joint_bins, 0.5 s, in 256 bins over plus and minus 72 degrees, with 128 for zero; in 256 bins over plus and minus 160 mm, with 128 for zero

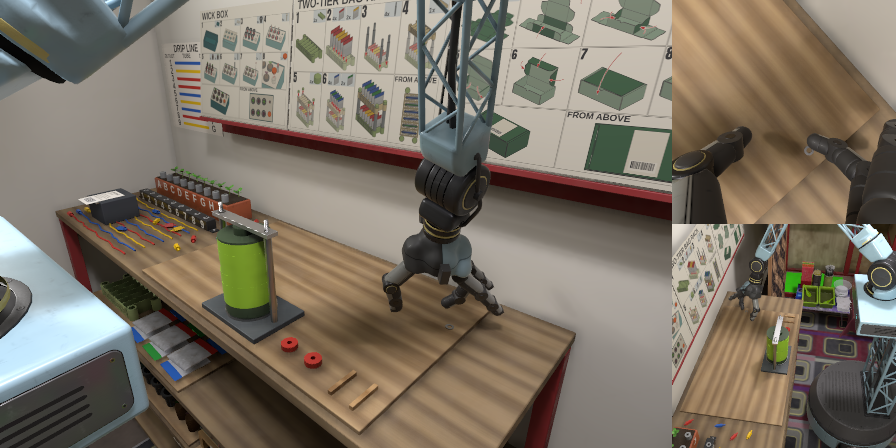R joints 31 50 23 112 -8 12 38, 708 -67 831, 22 22 -95, 68 -73 -1, 73, tips 0 -56 176, 30 125 157, 0 40 170, -30 124 157. Torso joints 556. Base. Camera 81 -400 1275, 69 62 -38, 66 -75 -2

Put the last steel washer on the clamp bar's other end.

126 131 128 117 111 148 113 63 128 140 114 128 128 128 128 117 124 128 128 128 128 128 128 128
